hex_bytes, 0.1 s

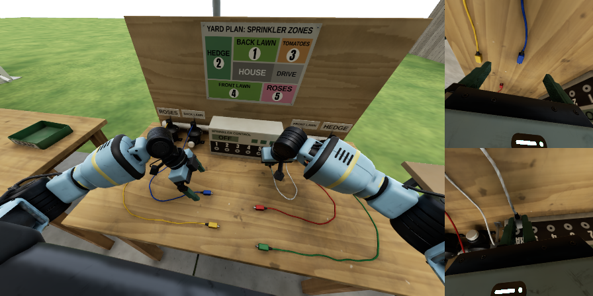R 199 474 408, 1 91 41, -100 2 0, 15. L -86 461 303, 41 91 -2, 6 0 100, 110. Base. Camera 544, 0 69 72, 100 0 0

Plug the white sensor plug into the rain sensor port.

7CF7E083F84880E89CFFF800800800800800800000800800800
